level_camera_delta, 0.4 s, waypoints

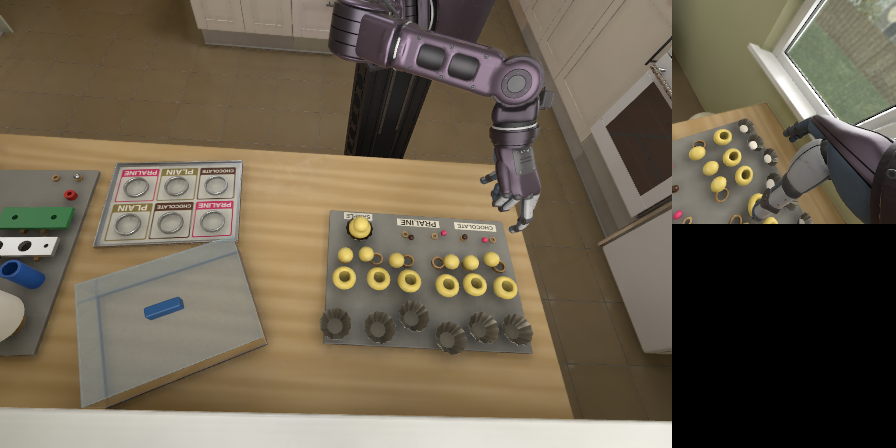R 320 470 313, 0 100 0, 36 0 -93, 81, tips 13 -11 103, 20 89 104, 5 90 105, -9 34 56, -18 32 50. Base. Camera 770, 6 87 48, 100 -7 0

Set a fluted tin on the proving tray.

R504500500500500501500t500500500i500500500m500500500r500500500l500500500 B530570580
